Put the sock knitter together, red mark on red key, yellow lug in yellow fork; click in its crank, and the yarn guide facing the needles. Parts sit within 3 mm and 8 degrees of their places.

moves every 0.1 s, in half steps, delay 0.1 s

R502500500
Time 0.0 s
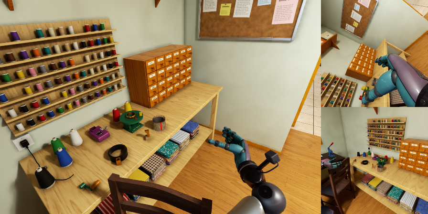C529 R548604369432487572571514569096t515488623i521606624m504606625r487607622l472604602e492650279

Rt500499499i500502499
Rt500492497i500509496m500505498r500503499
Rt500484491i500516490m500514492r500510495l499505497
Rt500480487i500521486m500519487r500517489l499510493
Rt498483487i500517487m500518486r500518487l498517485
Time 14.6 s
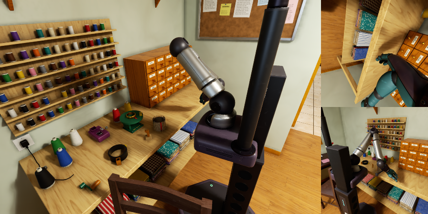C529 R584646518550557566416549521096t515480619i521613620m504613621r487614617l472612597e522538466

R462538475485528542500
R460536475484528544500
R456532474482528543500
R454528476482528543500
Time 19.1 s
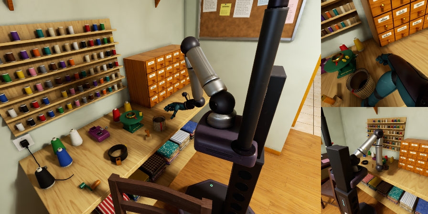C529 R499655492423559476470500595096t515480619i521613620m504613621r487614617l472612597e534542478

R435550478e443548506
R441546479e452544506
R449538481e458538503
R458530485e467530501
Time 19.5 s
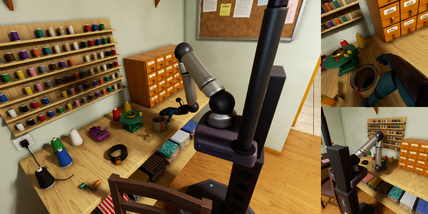C529 R490663489423560476470500595096t515480619i521613620m504613621r487614617l472612597e526549479

R468522487e474524498
R481514494
R491506496
R497502497
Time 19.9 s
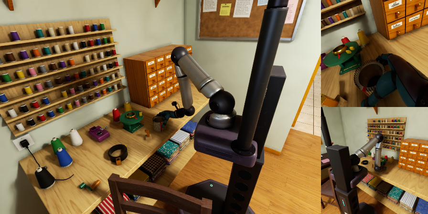C529 R486666488423560476470500595096t515480619i521613620m504613621r487614617l472612597e523552479

hold
hold
hold
Rt500505503i500494504m500495504r500495503l500495504
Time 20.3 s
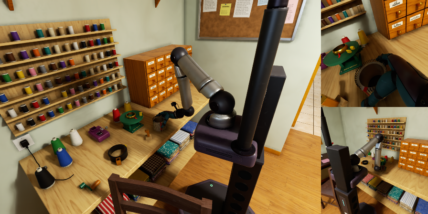C529 R485666487423560476470500595096t515480619i521613620m504613621r487614617l472612597e522552479

Rt500511505i500488505m500489504r500489504l500490506
Rt500512505i500486505m500488504r500489504l500491506
Rt500510503i500486502m500488501r500490502l500491505
Rt500496498i500503499m500488500r500488501
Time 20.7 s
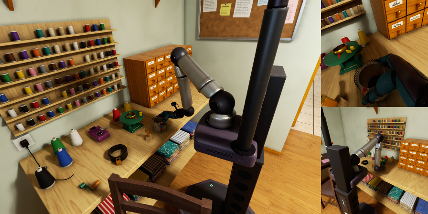C529 R485666488423560476470500595096t515489623i521600626m504601625r488603621l472602604e523552479

Rt500506501i500499500m500499500r500495500
Rt500516503i500493502m500497501r500498500
Rt501531505i499482503m500496501r500499500l500498501
Rt500491498i500502500m500495500r500496500l500504498
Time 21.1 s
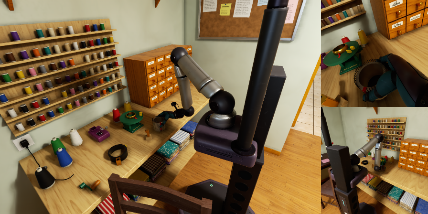C529 R485666487423560476470500595086t515496625i521597626m504595626r488596622l472597606e522552479

Rt500500499i500498501m500499500r500497500l500497501
Rt500513501i500492502m500497500
Rt501528502i500484502m500496500
Rt500524502i500486502m500494500
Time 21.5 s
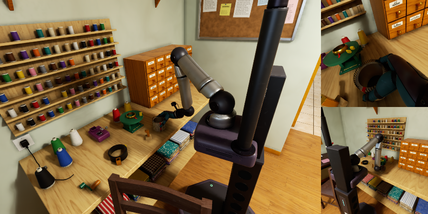C529 R485666487423560476470500595084t515496624i521595627m504594626r488594622l472595607e523552479

Rt500530504i500481500m500488499r500493500l500494503
Rt500529503i500483499m500486498
Rm500486499
Ri500485500r500497500
R502486500
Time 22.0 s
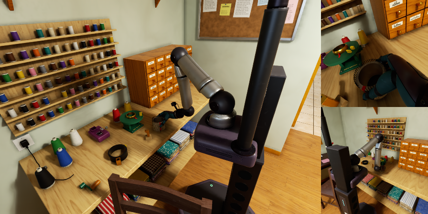C529 R485666487423560476470500595083t516496625i521594625m504594626r487591622l472589609e522552479

R500468500
R496438501500498500500
R489410502500494500500
R476386505500490500500
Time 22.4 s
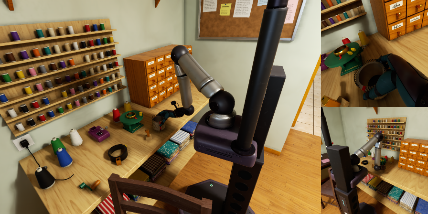C529 R485661488424560476470500595083t515496625i521594625m503594626r487592622l472589609e525544475

R461374508500484500500
R445368510500478500500
R434368512500474500500
R417384517502470500500
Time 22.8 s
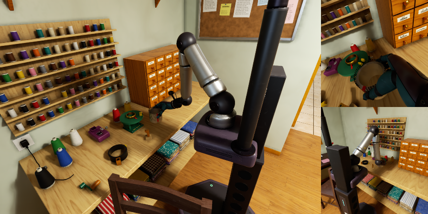C529 R477640489427560467460501592083t515496625i521594625m503594626r487592622l472589609e534527461

R397408521502466500500
R378442523502464500500e485502493
R363472526500462500500
R362492523500460500500
